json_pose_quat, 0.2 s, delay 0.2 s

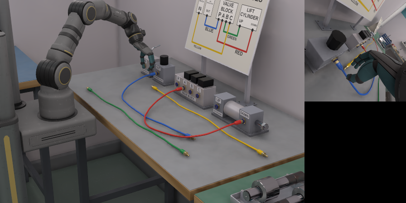R 517 128 946, 0 0 -100, 21 -98 0, 27, tips 13 20 105, 20 59 105, 5 59 105. Base. Camera -462 -1636 1617, 46 80 -38, 87 -50 -1
{"arm": {"position": [0.517, 0.128, 0.946], "rotation": [0.002, 0.995, 0.103, -0.001], "gripper": 0.027, "thumb": [0.013, 0.020, 0.105], "index": [0.020, 0.059, 0.105], "middle": [0.005, 0.059, 0.105]}, "base": [0.000, 0.000, 0.000]}

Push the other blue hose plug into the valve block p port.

{"arm": {"position": [0.492, 0.018, 0.957], "rotation": [0.000, 0.949, 0.317, -0.002], "thumb": [0.013, 0.019, 0.104], "index": [0.020, 0.060, 0.105], "middle": [0.005, 0.060, 0.105]}}
